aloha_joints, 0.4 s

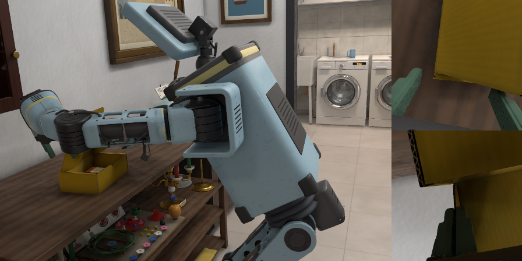R joints 116 32 -113 125 -1 -90 -72, 565 -113 917, 96 1 -27, -2 100 -2, 2. L joints 116 22 -77 62 101 -90 -53, 625 110 942, -10 -35 -93, -99 7 8, 85. Torso joints 375. Base. Camera -244 1238 1344, 31 -92 -25, -95 -31 -5
[2.023, 0.385, -1.344, 1.078, 1.764, -1.569, -0.926, 0.77, 2.028, 0.563, -1.974, 2.175, -0.013, -1.563, -1.257, 0.02, 0.375, 0.000, 0.000, 0.000]

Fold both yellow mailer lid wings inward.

[2.020, 0.382, -1.343, 1.083, 1.762, -1.564, -0.918, 0.77, 2.027, 0.562, -1.984, 2.176, -0.026, -1.572, -1.267, 0.00, 0.375, 0.000, 0.000, 0.000]
